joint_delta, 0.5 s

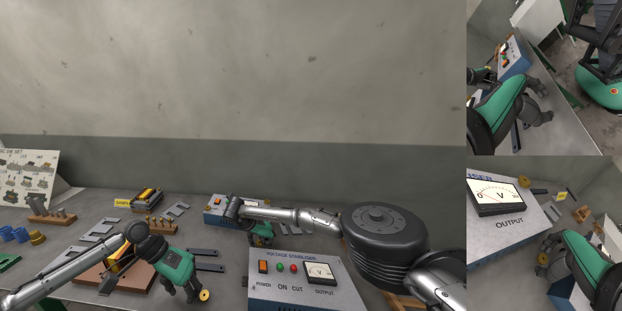R joints 88 -1 -112 59 -113 92 -50, 558 -33 16, 0 -1 -100, 41 -91 0, 37, tips 15 21 124, 24 72 125, 6 72 125, -10 40 66, -21 39 60. L joints 22 58 -31 113 90 -75 -63, 362 188 26, 1 1 -100, 9 100 1, 37, tips 15 -21 124, 23 -73 125, 6 -73 125, -10 -40 66, -21 -39 60. Torso joints 299. Base. Camera 126 11 543, 92 11 -38, 12 -99 -1

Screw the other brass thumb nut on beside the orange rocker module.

R501499500500500501500501t500500500i500500500m500500500r500500500l501500500 L563414443507430479588500t500500500i500499500m500500500r500500500l500500501 B500500500
